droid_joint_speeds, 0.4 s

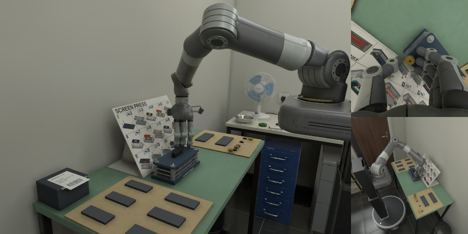R joints -47 70 -64 107 56 75 157, 574 3 96, -3 4 -100, -63 77 5, 32, tips 0 -29 176, 30 26 178, 0 26 178, -30 25 178. Torso joints 877. Base. Camera 89 968 481, 46 -85 -24, -88 -48 2

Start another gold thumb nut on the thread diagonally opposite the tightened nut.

[0.00, -0.05, -0.03, 0.03, -0.06, 0.02, -0.02, 0.79, 0.000, 0.000, 0.000, 0.000, 0.000, 0.000, 0.000, 0.000, 0.000, 0.000, 0.000, 0.000, 0.000, 0.000, 0.000, 0.000]
